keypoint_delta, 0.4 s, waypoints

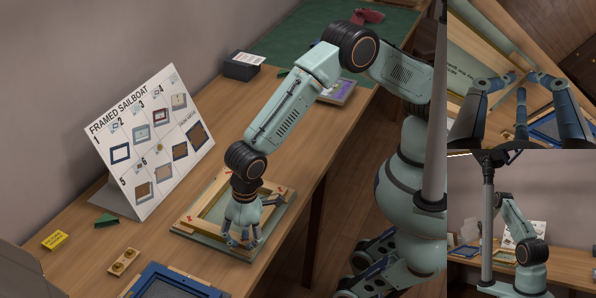R 47 971 945, 0 100 0, -28 0 -96, 24, tips 0 -20 147, 18 10 147, -17 10 147. Base. Camera 1021, 0 59 81, 100 0 0

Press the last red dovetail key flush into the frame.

R504463503506504541470495441t500469500i524515500m476514500
